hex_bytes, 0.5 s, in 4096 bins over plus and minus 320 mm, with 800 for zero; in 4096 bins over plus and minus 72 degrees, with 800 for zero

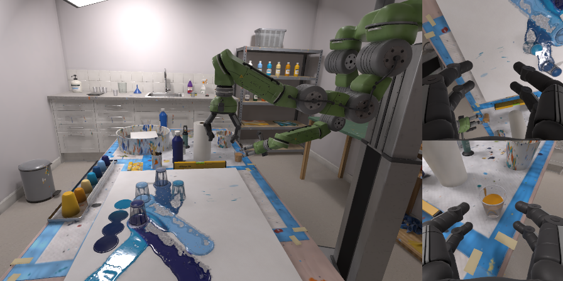R 233 472 1273, -54 50 67, 78 0 63, 70, tips 18 -43 146, 18 43 147, -18 43 147, -18 -43 147. L 49 243 794, 1 100 0, -98 1 19, 62, tips 19 39 146, 18 -39 146, -18 -38 146, -18 39 146. Base. Camera 559, 1 31 95, 100 -3 0

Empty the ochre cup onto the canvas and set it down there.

7DF8019658008008007278007DA8038008368068008368068007CA806800800800800800800817800800800800800800800800800800800800800800800
